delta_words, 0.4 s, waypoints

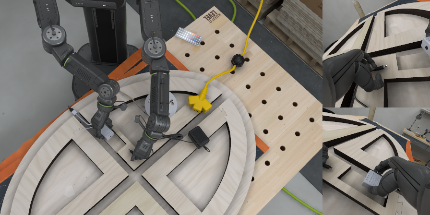R -126 1565 536, 24 94 -23, -68 -1 -74, 34, tips 11 16 104, 20 62 105, 5 62 105, -9 36 47, -18 35 42. L -7 1592 462, -25 96 10, 35 -1 94, 9, tips 15 -24 90, 15 -55 92, 6 -36 62, -8 -34 54, -18 -33 48. Camera 1643, 6 92 38, 100 -6 0

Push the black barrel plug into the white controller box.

R right 0 tipaway 0 close 15t503532489i499483496m500484494r501499500l500500500 L left 4 up 4 tipnear 2 cw 1 tipright 2 open 1t500501501i501500500m500500500r500501501l500500500
